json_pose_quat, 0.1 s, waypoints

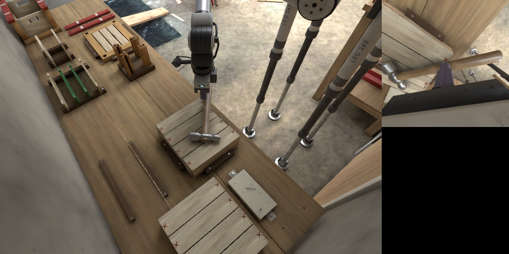R 629 -78 107, 0 0 -100, -66 -75 0, 0. Base. Camera 932 329 686, -27 -47 -84, -81 59 -7
{"arm": {"position": [0.629, -0.078, 0.107], "rotation": [0.002, -0.936, 0.353, 0.001], "gripper": 0.000}, "base": [0.000, 0.000, 0.000]}

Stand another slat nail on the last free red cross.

{"arm": {"position": [0.631, -0.081, 0.103], "rotation": [0.002, -0.936, 0.353, -0.002]}}
